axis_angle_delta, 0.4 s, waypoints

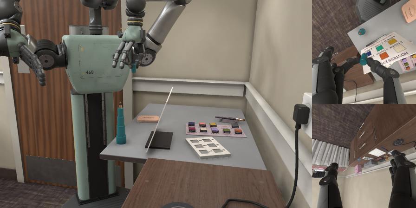R 560 -342 333, 64 -1 -77, 0 100 -1, 126, tips 0 -75 145, 23 74 147, 0 74 147, -23 74 147. L 371 73 338, 2 -5 -100, -35 93 -6, 10, tips 0 14 143, 23 -78 145, 0 -14 145, -23 -77 145. Base. Camera 1338 -284 440, -88 41 -25, 42 91 1

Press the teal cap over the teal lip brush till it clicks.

right position: 0.0 0.0 0.0; rotation: 0.96 -0.17 0.22 0.1
left position: -3.4 -4.7 -6.4; rotation: -0.78 0.62 -0.04 0.3; gripper: 0.0; thumb: 0.0 -3.4 -2.3; index: 0.0 0.0 0.0; middle: 0.0 4.9 -4.0; ring: 0.0 0.0 0.0
base: 0.0 0.0 0.0
